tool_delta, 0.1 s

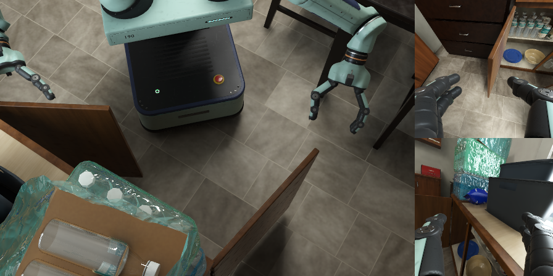R -563 1149 590, 39 7 -92, -91 -14 -39, 152, tips 0 -92 177, 15 90 178, -15 90 178. L 343 1249 575, -23 70 -68, -95 0 31, 99, tips 0 61 177, 15 -60 178, -15 -60 178. Camera 2012, -2 92 38, 100 2 0

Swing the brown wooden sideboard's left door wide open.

done
